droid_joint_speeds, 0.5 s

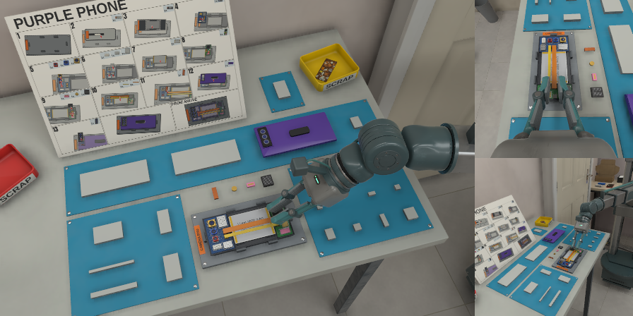R joints 16 92 113 109 18 -46 156, 875 -188 43, 75 1 -66, 2 -100 0, 14. Torso joints 531. Base. Camera 1011 147 813, -10 -52 -85, -97 24 -4

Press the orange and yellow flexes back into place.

[-0.03, -0.05, 0.027, 0.027, 0.02, 0.14, 0.02, 0.90, 0.000, 0.000, 0.000, 0.000]
